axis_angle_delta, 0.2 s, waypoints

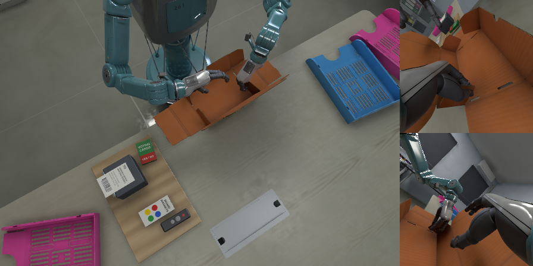R 532 -116 926, 19 64 -74, 21 71 67, 78, tips 15 0 125, 21 93 126, 4 93 125. L 539 39 789, 7 11 -99, -28 96 9, 0, tips 14 -40 124, 19 -52 125, 2 -52 125. Base. Camera 902 -425 1744, -28 18 -94, 55 84 0

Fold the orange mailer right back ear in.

right position: 0.0 0.0 0.0; rotation: -0.70 -0.63 -0.33 0.1; gripper: 7.7; thumb: 0.0 0.0 0.0; index: 0.0 0.0 0.0; middle: 0.0 0.0 0.0
left position: -0.3 -0.5 -0.9; rotation: 0.15 -0.79 0.59 9.4; thumb: 0.5 -2.9 -1.4; index: 0.0 1.8 -0.9; middle: 0.3 1.1 -0.6
